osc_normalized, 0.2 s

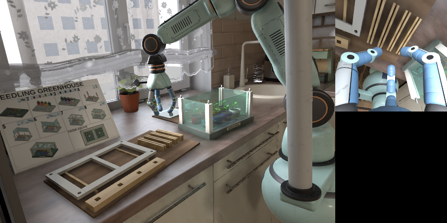R 422 223 152, -1 -5 -100, 6 -100 5, 40, tips 0 -28 146, 25 14 146, -24 14 146. Base. Camera -236 773 397, 72 -63 -28, -67 -74 -7

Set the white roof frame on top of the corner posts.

[0.025, 0.283, -0.079, 0.015, -0.002, 0.025, 0.44, 0.000, 0.000, 0.000, 0.000, 0.000, 0.000, 0.000, 0.000, 0.000, 0.000, 0.000, 0.000]
